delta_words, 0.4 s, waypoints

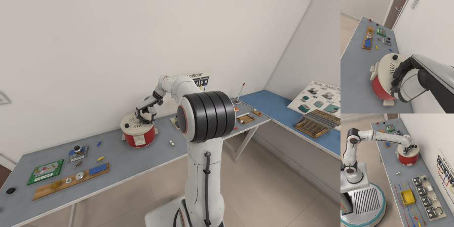R -152 507 573, 1 100 -3, -99 1 12, 33, tips 21 39 177, 34 93 178, 9 93 178, -14 57 90, -31 56 80. Camera 682, 0 61 79, 100 0 0

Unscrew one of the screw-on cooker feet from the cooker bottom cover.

R left 1 near 1 tipaway 1 cw 32 open 1t499500500i499500500m500500500r500500503l501500503
